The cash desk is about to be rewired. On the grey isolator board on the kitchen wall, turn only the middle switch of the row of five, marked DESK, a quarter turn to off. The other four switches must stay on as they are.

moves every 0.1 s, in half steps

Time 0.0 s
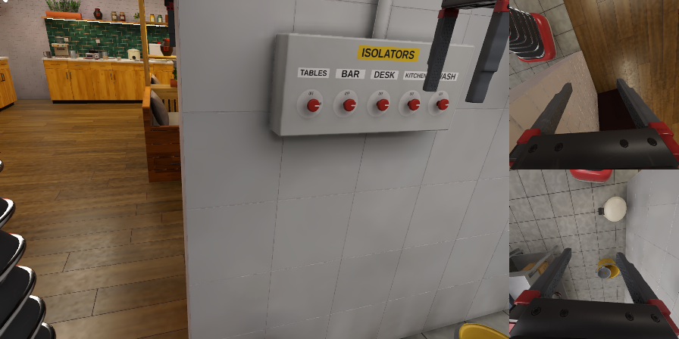C523 R566516356500600500492500600080e531450320 L436509513500600500492500600080e424447466

R498498498 L498498496
L492510494498498498500
R496498498 L486530488492496496500
L474560480486494494500
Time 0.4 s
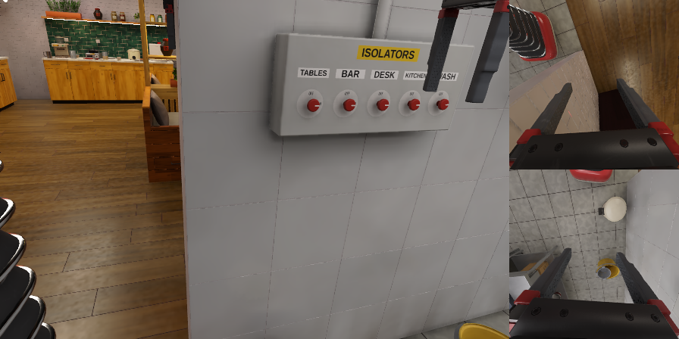C523 R566516356500600500492500600080e531450321 L435512512501600497491503600080e423448466

L466584470480492492500
L460602460478488488500
Re502498506 L458610450476486488500e456570508
L460614442476484486500e452576502
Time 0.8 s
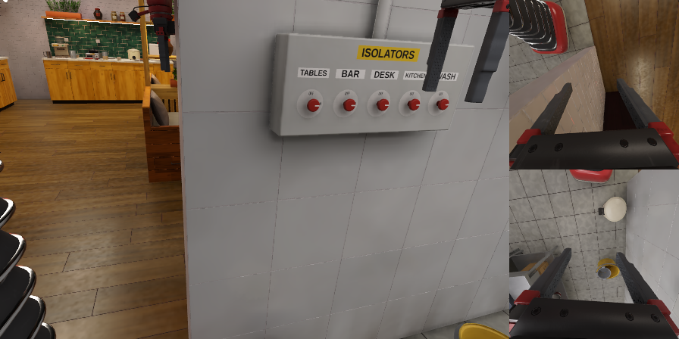C523 R566516356500600500492500600080e531450320 L428530505508598484485517597080e417459467

Re498490502 L462614436476484486500e452576498
Re500500502 L466612432478482484500e448580490
L470614428478482484500
L474606426480482484500
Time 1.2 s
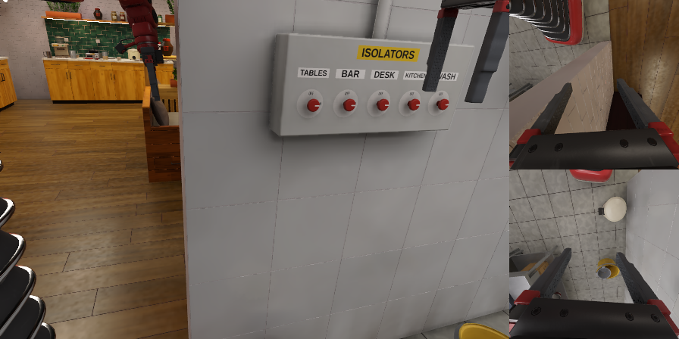C523 R566516356500600500492500600080e531450320 L423550494520594472477532592080e408472466

L478606422480482484500
L484606418482480484500
L488604416484478486500
L494604414486478486500
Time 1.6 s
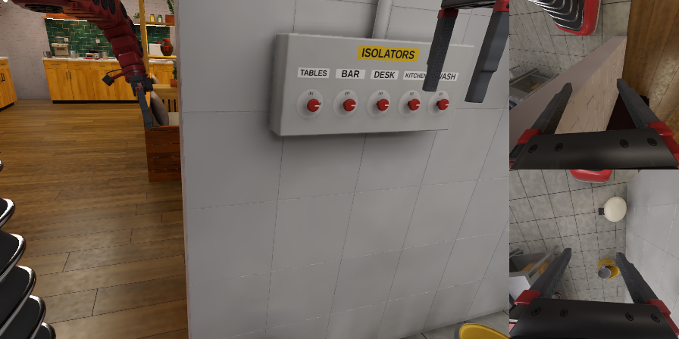C523 R566516356500600500492500600080e531450320 L421569480532588465470545584080e399486461

L500602412486480486500e462556472
L504602412488480486500e470536490
L508598412488480486500e480530500
L514596410490478486500e484534506
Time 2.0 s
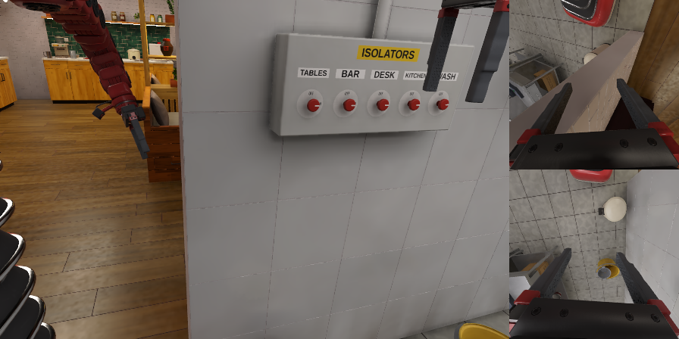C523 R566516356500600500492500600080e531450321 L422588465544581462465554576080e393494457

R498498498 L520594410490478488500e490550500
L528592408490478490500e492564484
L532590406490480490500e492576470
L536588404490478490500e490584458
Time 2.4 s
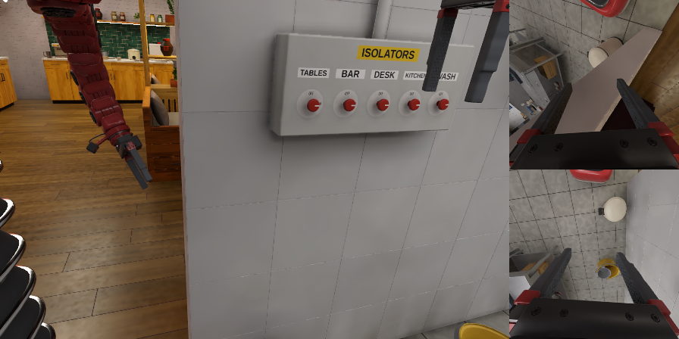C523 R566516356500600500492500600080e531450321 L427604449556575464460562567080e391505455

L540586406492480492500e492586450
L546582404492480494500e496586446
L552580404492480494500e506584448
L556576408492478494500
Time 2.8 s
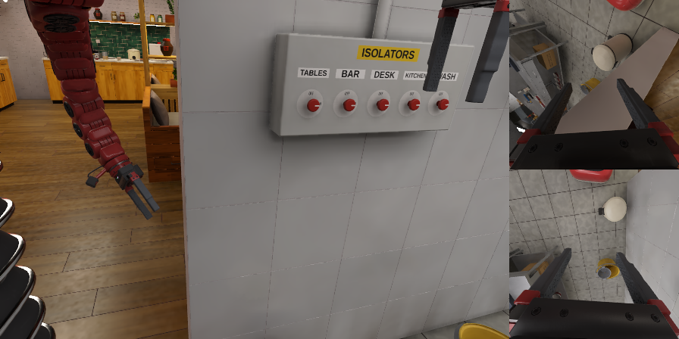C523 R566516356500600500493500600080e532450321 L435619433564570467455568558080e390520446

L562574406490478494500
L568572412492478496500
L578568410492480496500e534580444
L582564418492480498500
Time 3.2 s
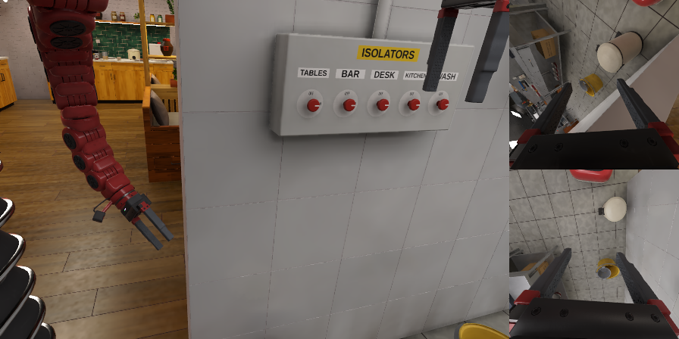C523 R566516356500600500492500600080e531450321 L448632418570566472451572548080e393535435

L590560420492480498500
L596556428492480498500
L604554432494480500500
L610550444494480502500
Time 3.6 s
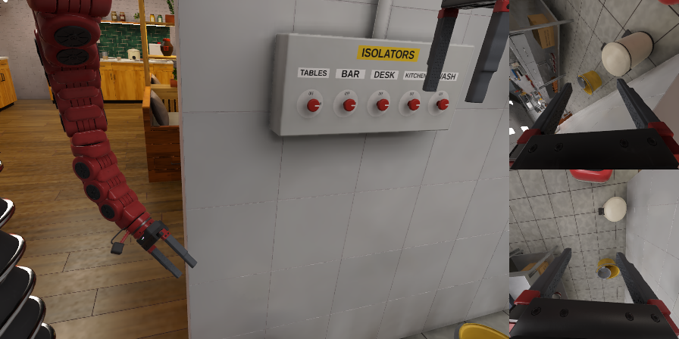C523 R566516356500600500492500600080e531450321 L465642406574564477447575538080e402548425

L618544452496480502500
L620542468498480504500e584550452
L628536476500482504500e594544456
L628532492500484508500e598536462
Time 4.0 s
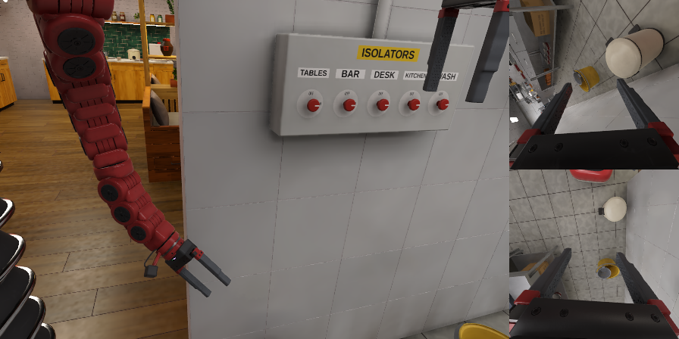C523 R566516356500600500492500600080e531450321 L486650400575565484442575531080e416558416

L632526502502484508500e600530460
L632518518504482510500e602520466
L630510530506482510500e608512470
L626504542508482512500e610504474
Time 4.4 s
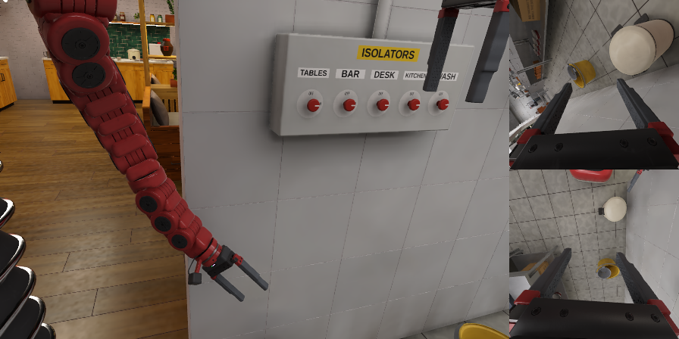C523 R566516356500600500492500600080e531450321 L509653403572569492435572526080e434562410

L626496550510482512500e614496476
L624488556512482512500
L620478562514480512500
L606472558512482512500
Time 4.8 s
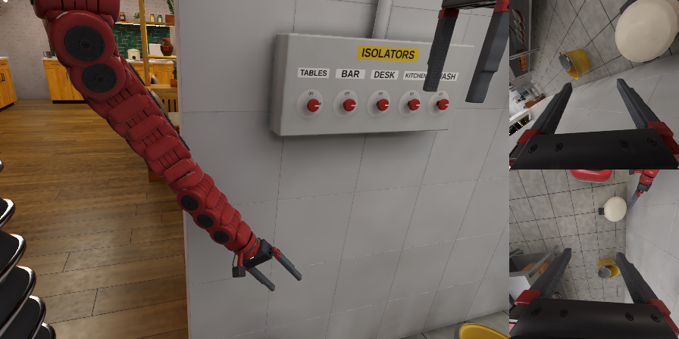C523 R566516356500600500492500600080e531450321 L531652413567574503428565523080e453561407

L588470552512482510500
L562474536510488506500
L532484520506492504500
hold
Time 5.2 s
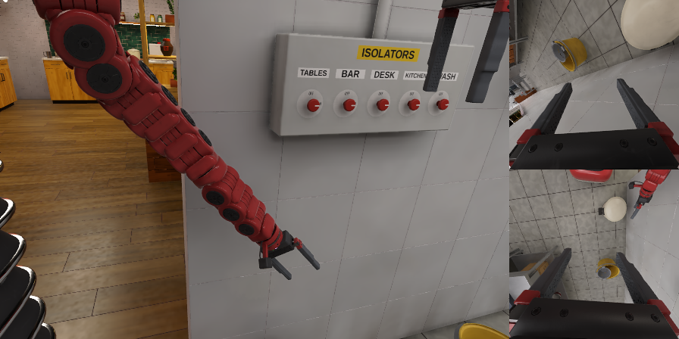C523 R566516356500600500492500600080e531450321 L541648418564576510424561521080e466557405

hold
hold
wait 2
L518486510504496502500
L542472524506490504500
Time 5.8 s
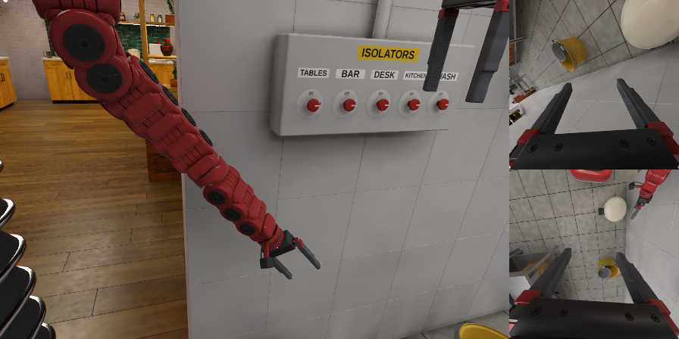C523 R566516356500600500492500600080e531450321 L542648419564576511423561520080e467557405

L570450536510484508500
L584434542512478510500
L592416540514476510500
L590406532514474510500
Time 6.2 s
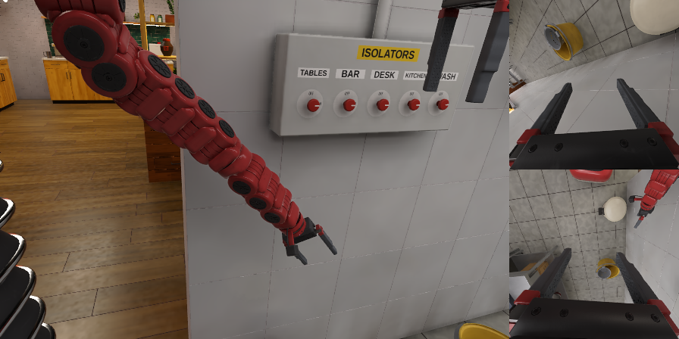C523 R566516356500600500492500600080e531450321 L555639427558578522418556515080e480550404

L586396522514474510500e590436462
L580388514514472508500
L570382508514472508500
L560378498512474508500
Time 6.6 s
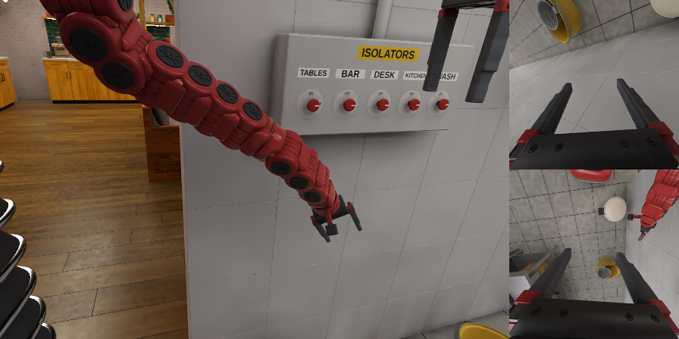C523 R566516356500600500492500600080e531450321 L568623430550579535414551508080e494539398

L554372496514474508500
L546370500514476508500
L538368498516476506500
L532364502516478506500e556438454
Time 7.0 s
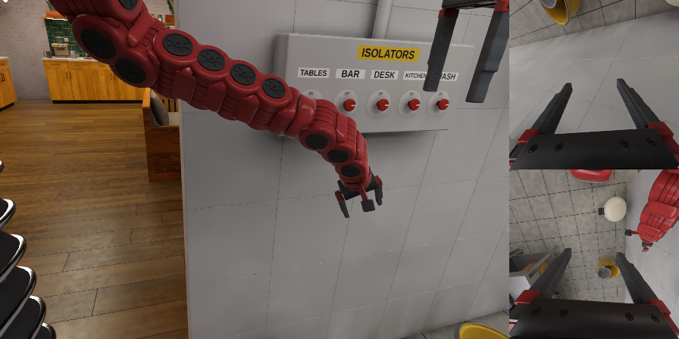C523 R566516356500600500492500600080e531450321 L578600430540578549411546498080e505526392

L526362508516478506500e552450444
L520362510514480508500e554456444
L516362512514480506500e552458450
L514362516514480506500e556450468
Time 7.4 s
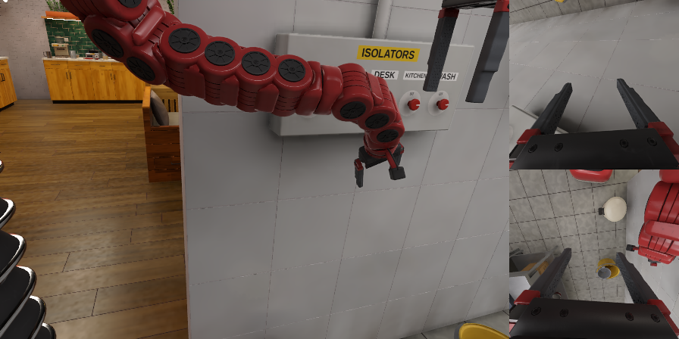C523 R566516356500600500492500600080e531450321 L583577432530575559410543491080e513518383

L510358518514478504500
L506358520512478504500
L502358520510480504500
L496364518508480504500
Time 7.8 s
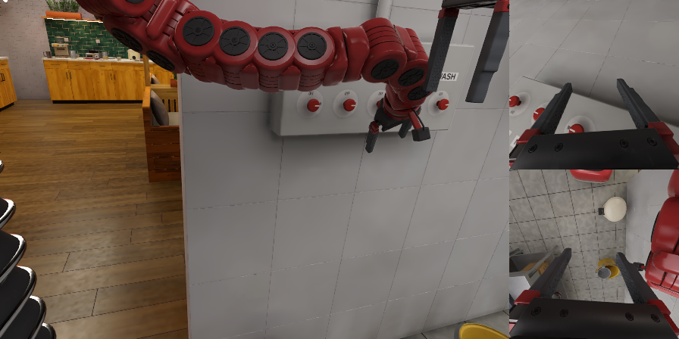C523 R566516356500600500492500600080e531450321 L585554436521572567411542483080e520506381

L492370512506482502500
L492380508504482500500
L490406502502486500500
L492430500502490500500
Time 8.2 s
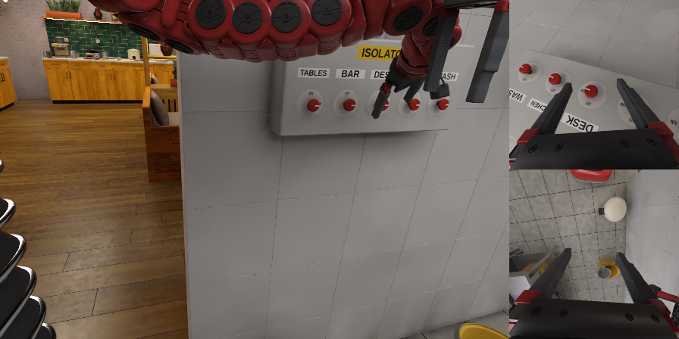C523 R566516356500600500492500600080e531450320 L584534437514570570413542475080e525492383

L492460498
L496480500
L496494500500498502500
hold
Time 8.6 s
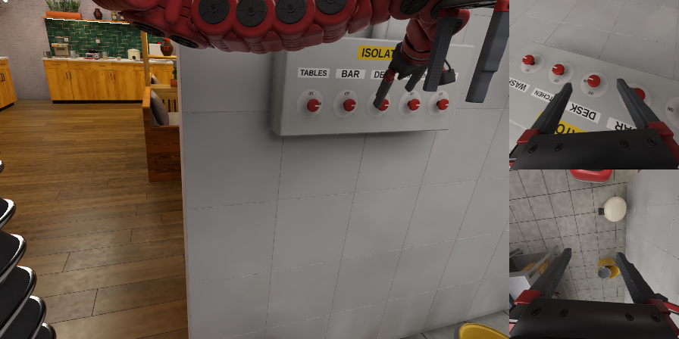C523 R566516356500600500492500600080e531450321 L584529437513570571413542474080e526489383

hold
hold
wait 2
L494496498
L492496498
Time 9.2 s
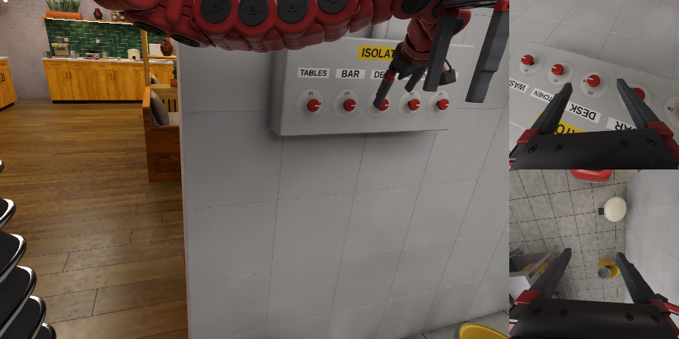C523 R566516356500600500492500600080e531450321 L583529438512570571413542473080e526489383

hold
L494496498
hold
hold
hold
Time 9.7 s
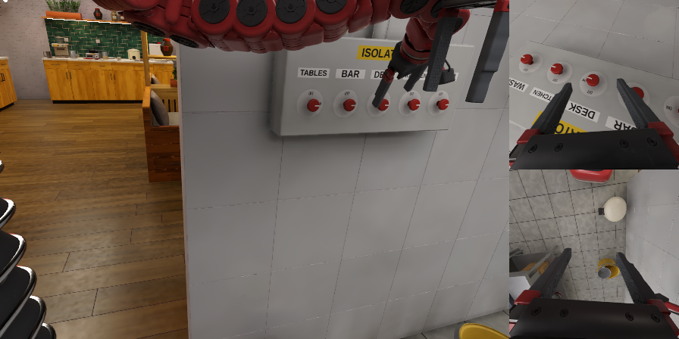C523 R566516356500600500492500600080e531450321 L583529438512570571413542473080e526489383

L500506510502500494470
L502516522504500490500
L502528540504502488500
L504530552504502488500
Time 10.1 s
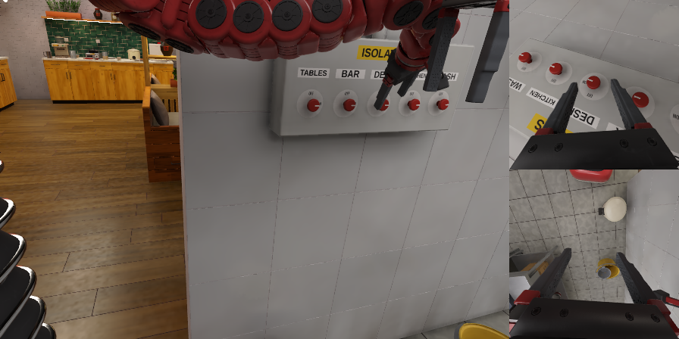C523 R566516356500600500492500600080e531450321 L583531441514568572415546474058e525492384

L502530552
L500526544
L500516532
L498508520
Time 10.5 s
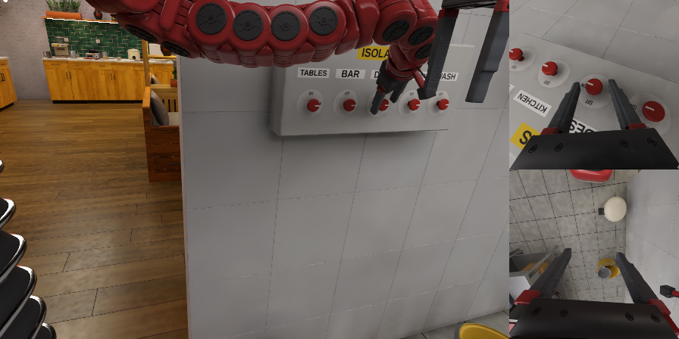C523 R566516356500600500492500600080e531450321 L584537450517567572416549474050e524497388

hold
hold
hold
L498496498502500500460
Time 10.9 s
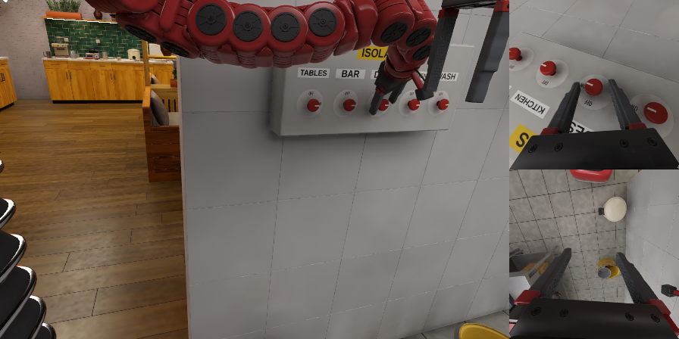C523 R566516356500600500492500600080e531450321 L584537451517567572416549475050e524497389

L498496498502500500460
L498498498500500500460
L496498498500500500469
hold
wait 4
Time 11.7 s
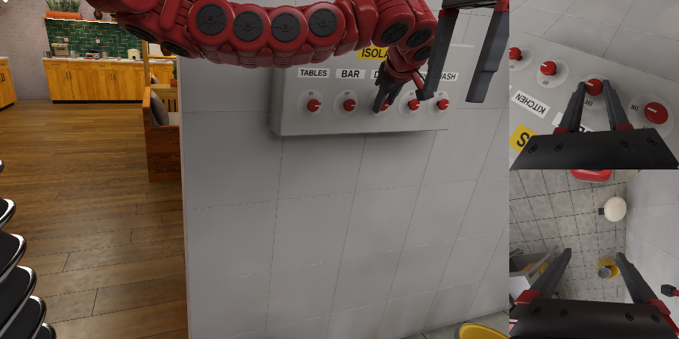C523 R566516356500600500492500600080e531450321 L584537451517567572416549475030e524497389

L498498498502500490500
L498496498506500480500
L500496498510500468500
L500496498512500460500
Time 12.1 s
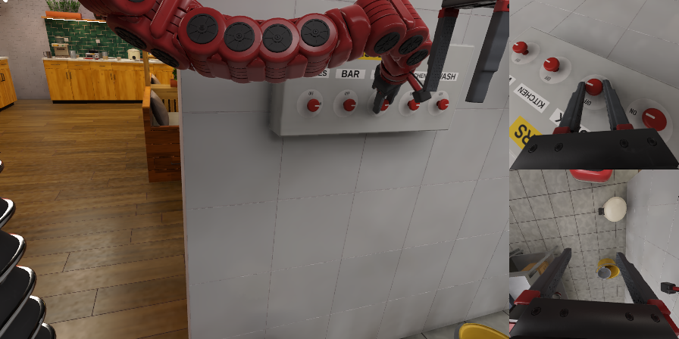C523 R566516356500600500492500600080e531450321 L584537451525562574423560477030e521502385

L500496498514500456500
L500496498516500454500
L498496498516500454500
L498496498516500454500
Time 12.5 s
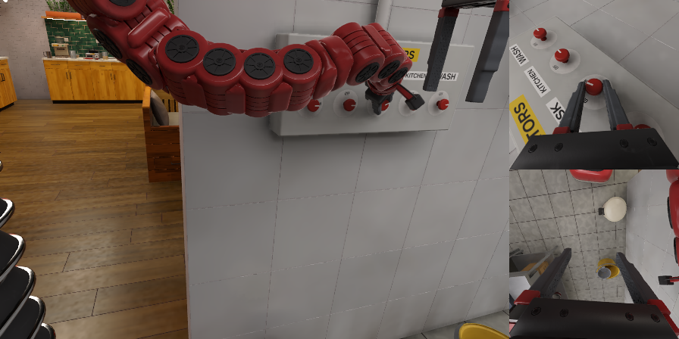C523 R566516356500600500492500600080e531450321 L585537451541546579443580482030e514514375

L498496498516500454500
L498496498516498454500
L498496498516498454500
L498496498516498454500
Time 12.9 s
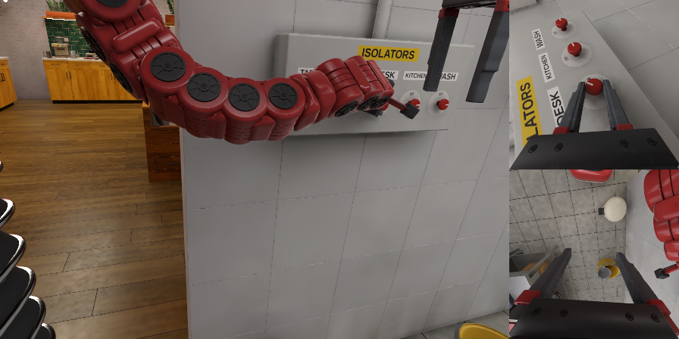C523 R566516356500600500492500600080e531450321 L585536451551526582468594490030e508526371

L498496498516500454500
L498496498516500454500
L496496498516500456500
L496498498516500456500
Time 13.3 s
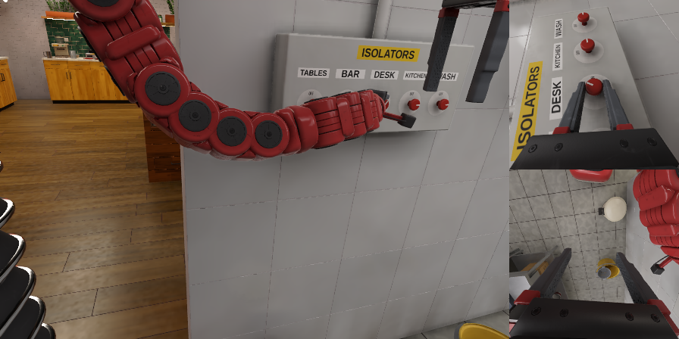C523 R566516356500600500492500600080e531450321 L585536451554504584496600498030e503539373

L496498496516500454500
L496498496516500454500
L496498496516500454500
L496498498516500456500
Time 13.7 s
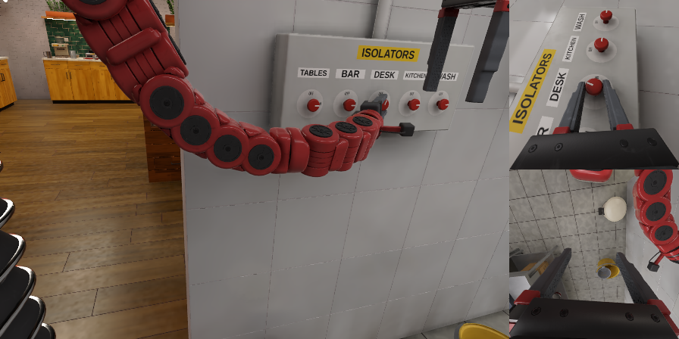C523 R566516356500600500492500600080e531450321 L585535451552482584524597506030e501546379

L496498498514500458500
L496498498514500462500
L496498498512500468500
L496498498508502476500
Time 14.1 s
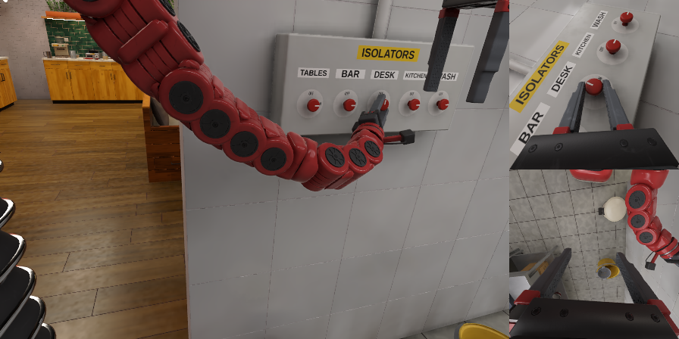C523 R566516356500600500492500600080e531450321 L585535451545464581545588514030e507545380

L496498498504502486500
L496498498
hold
hold
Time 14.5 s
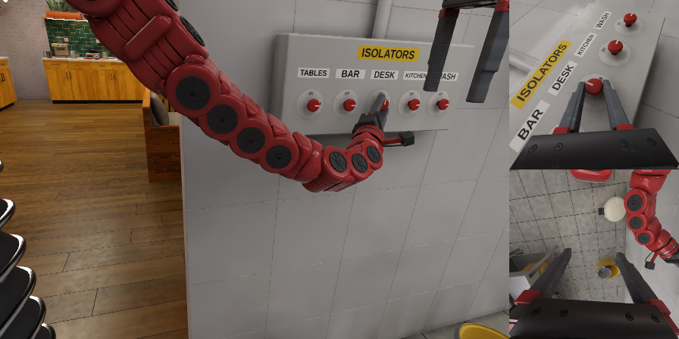C523 R566516356500600500492500600080e531450320 L585535451545462581547587515030e509544380

L496498498500500496500
hold
hold
L496498498500500496511
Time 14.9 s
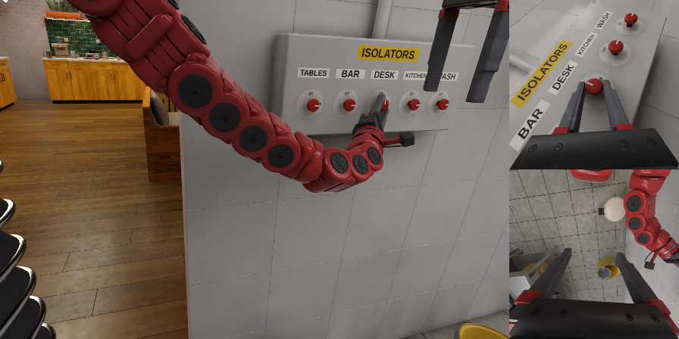C523 R566516356500600500492500600080e531450321 L585535451544461581548586515030e510543380

hold
hold
L496498496498502498500
L498496494498502498539
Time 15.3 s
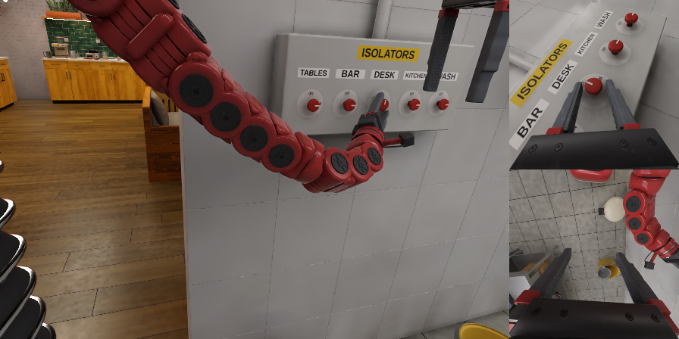C523 R566516356500600500492500600080e531450321 L585535451544461581549586515048e510543380

L494500486
L490504474500500500500
L486510454
L482514434
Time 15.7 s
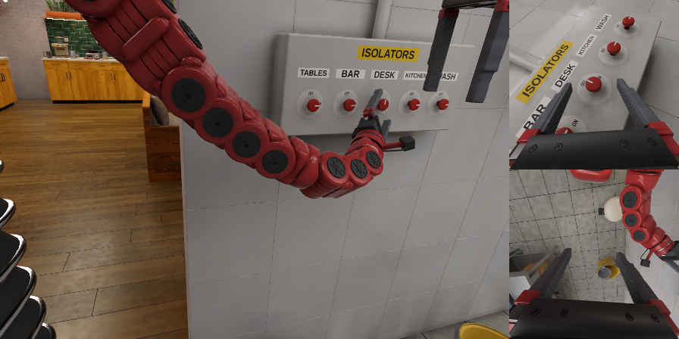C523 R566516356500600500492500600080e531450321 L583536446545462581549586514080e507546378

L478518420
L476522416
L478522428
L484512444
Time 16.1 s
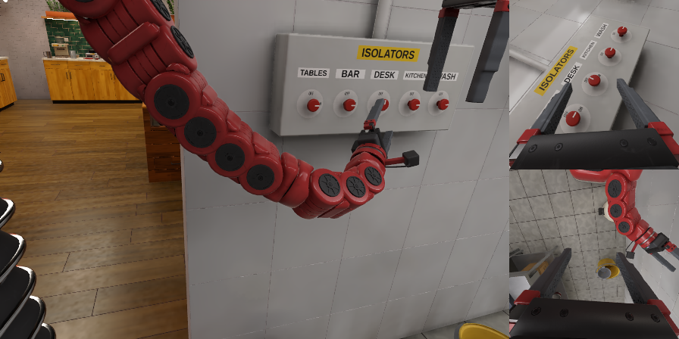C523 R566516356500600500492500600080e531450321 L580540433545462581549586514080e503550370

L490506466
hold
hold
hold
hold
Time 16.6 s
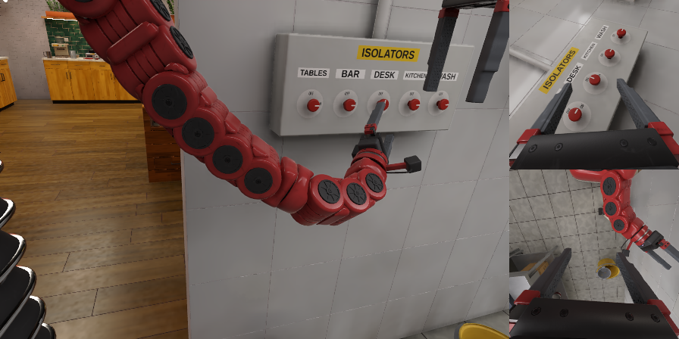C523 R566516356500600500492500600080e531450321 L579541430545461581549586514080e502550367

hold
hold
L500496500
hold
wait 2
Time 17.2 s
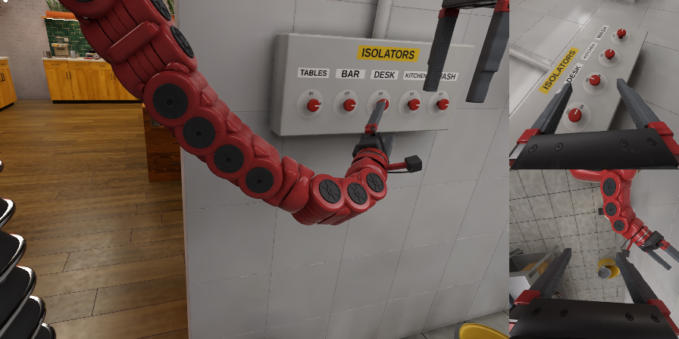C523 R566516356500600500492500600080e531450321 L580541430545461581549586514080e502550367

hold
hold
hold
hold
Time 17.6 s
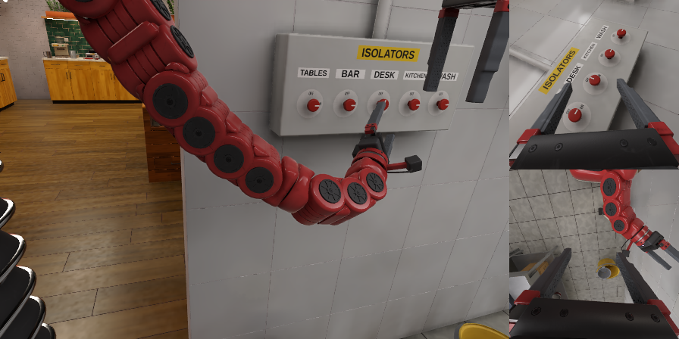C523 R566516356500600500492500600080e531450321 L580541430545461581549586514080e502550367

hold
hold
hold
hold
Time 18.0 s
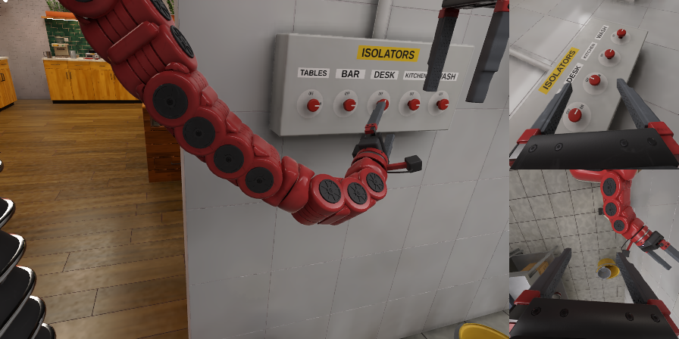C523 R566516356500600500492500600080e531450321 L580541430545461581549586514080e502550367

done
